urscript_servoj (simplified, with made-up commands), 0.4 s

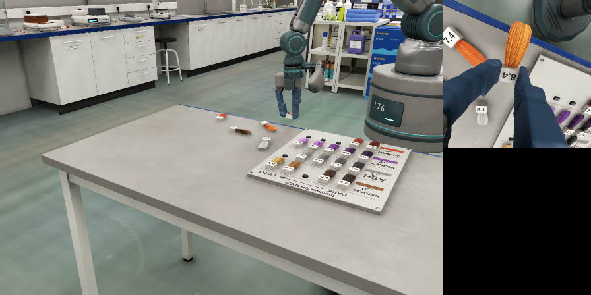R joints 14 43 113 6 28 -55, 497 -103 67, -6 6 -100, -59 81 9, 25. Torso joints 264. Base. Camera 1277 928 478, -40 -83 -39, -90 43 0
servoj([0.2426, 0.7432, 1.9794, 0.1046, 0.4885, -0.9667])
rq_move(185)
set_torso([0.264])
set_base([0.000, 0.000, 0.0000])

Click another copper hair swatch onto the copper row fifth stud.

servoj([0.0809, 0.7350, 2.0344, 0.1968, 0.4281, -0.8059])
rq_move(255)
set_base([0.000, 0.000, 0.0002])
